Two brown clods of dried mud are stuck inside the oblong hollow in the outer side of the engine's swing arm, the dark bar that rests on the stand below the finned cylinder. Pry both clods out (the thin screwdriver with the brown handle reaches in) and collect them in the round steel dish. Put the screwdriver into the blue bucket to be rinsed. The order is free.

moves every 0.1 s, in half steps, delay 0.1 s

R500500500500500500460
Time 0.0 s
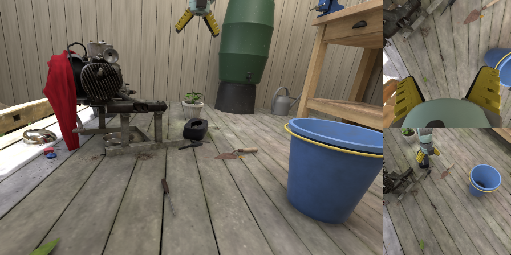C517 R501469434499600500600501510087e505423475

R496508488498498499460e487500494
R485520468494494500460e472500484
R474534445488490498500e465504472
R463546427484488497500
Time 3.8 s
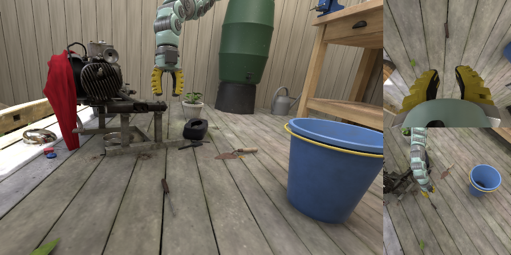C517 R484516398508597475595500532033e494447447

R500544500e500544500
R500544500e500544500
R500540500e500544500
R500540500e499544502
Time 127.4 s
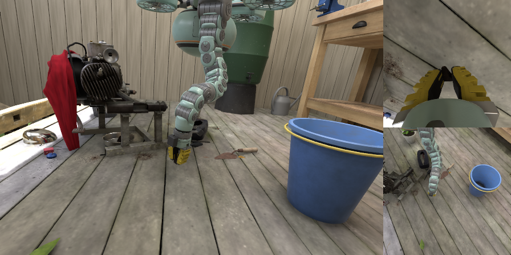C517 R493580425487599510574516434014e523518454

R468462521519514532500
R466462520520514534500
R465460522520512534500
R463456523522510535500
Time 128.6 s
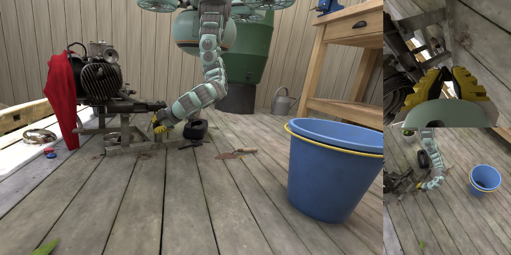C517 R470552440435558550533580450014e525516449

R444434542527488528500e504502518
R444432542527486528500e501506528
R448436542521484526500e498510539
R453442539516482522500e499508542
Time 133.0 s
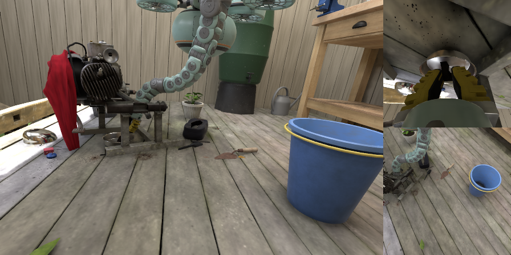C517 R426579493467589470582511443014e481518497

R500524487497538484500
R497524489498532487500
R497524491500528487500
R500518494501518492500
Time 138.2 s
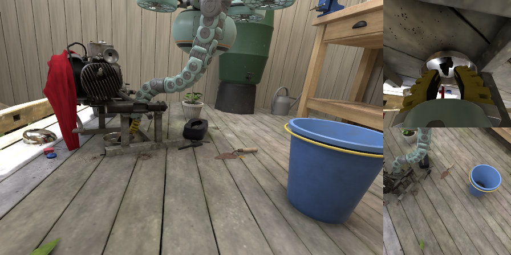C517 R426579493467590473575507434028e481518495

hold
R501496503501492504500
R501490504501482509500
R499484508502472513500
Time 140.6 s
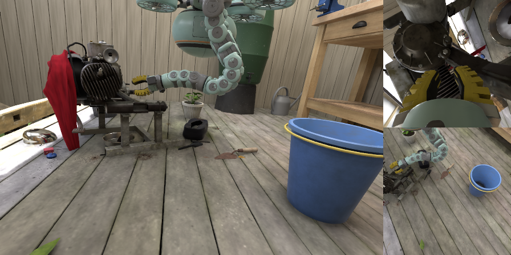C517 R437523486404527501525591468028e527515475

R509484454508510513500
R509490454509510509500
R510494457510512508500
R512500458509516505500
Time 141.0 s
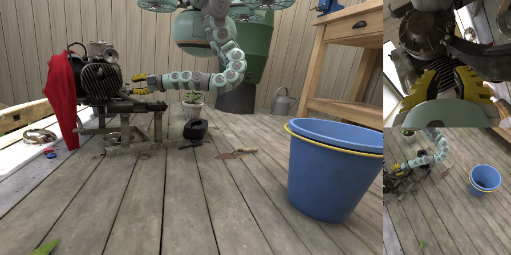C517 R439521477402519509516595472028e531510465

R513500456509516503500
R514502452511518504500
R520508447514528503500e504476451
R528524440511534497500e500492449
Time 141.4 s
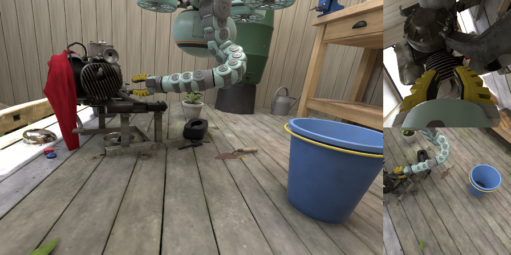C517 R442521467403515521510597477028e532502454

R539540441507538492500e497504453
R539544446503536491500e489510456
R537544453499530489500e486514466
R528538467499524491500e483516475
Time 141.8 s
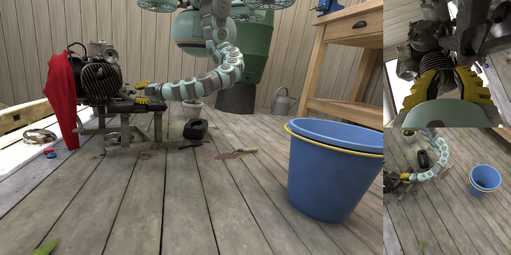C517 R450527455412518545509597479028e532501445

R513524485
hold
R499504504
hold
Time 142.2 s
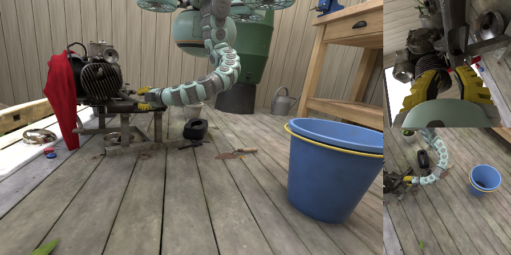C517 R452531452417520551510597478028e531503442

hold
hold
hold
hold
hold
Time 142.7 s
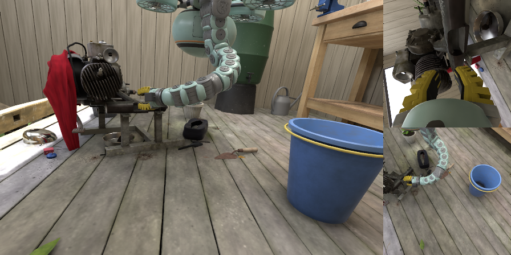C517 R452531452417521551510597478028e530504442

hold
hold
hold
R500500500
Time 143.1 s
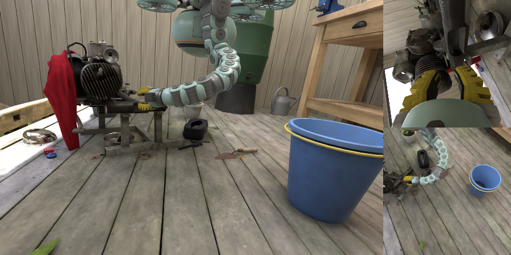C517 R452531452417521551510597478028e530504442

hold
hold
hold
hold
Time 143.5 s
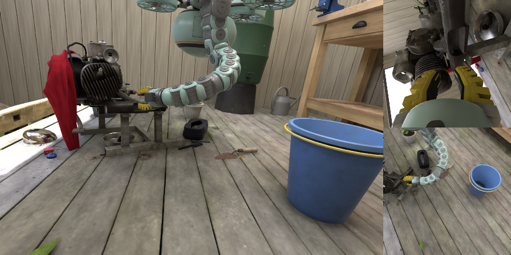C517 R452531452417521551510597478028e530504442

done
